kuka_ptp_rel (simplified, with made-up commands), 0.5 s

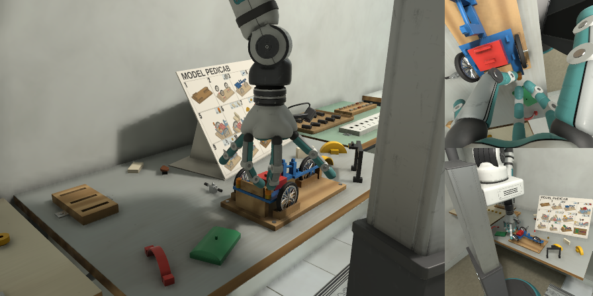R joints -46 70 136 -5 -25 -81, 191 149 94, -4 1 -100, -66 75 3, 18, tips 0 -17 147, 112 -37 129, 10 14 147, -10 14 146, -113 -37 129. Torso joints 976. Base. Camera -407 510 388, 87 -38 -31, -41 -91 0

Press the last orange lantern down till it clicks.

PTP_REL {A1 -2.11, A2 0.15, A3 0.47, A4 3.46, A5 -1.39, A6 -0.94}
GRIP(0.0)
SET_thumb({thumb_x 0.0, thumb_y 8.0, thumb_z 0.1})
SET_middle({middle_x -5.6, middle_y -6.8, middle_z 0.4})
SET_ring({ring_x 4.4, ring_y -7.5, ring_z 0.8})
